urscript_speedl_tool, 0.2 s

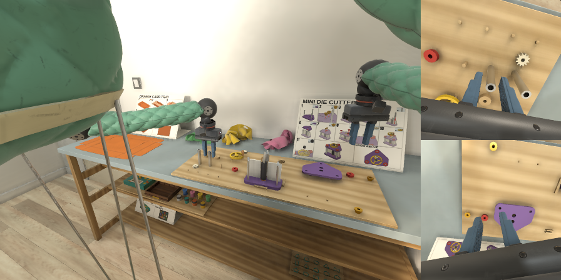R 480 267 620, 0 100 0, -99 0 12, 30. L -24 386 832, 0 100 0, -89 0 45, 30. Base. Camera 458, -2 36 93, 100 5 0

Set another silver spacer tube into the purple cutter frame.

speedl(in_tool([0.000, 0.000, 0.000, 0.00, 0.00, 0.00]), a=5) # right
rq_move(187) # right
speedl(in_tool([0.001, 0.002, -0.001, 0.00, 0.00, 0.00]), a=5) # left
rq_move(255) # left
set_base([0.000, 0.000, 0.00])
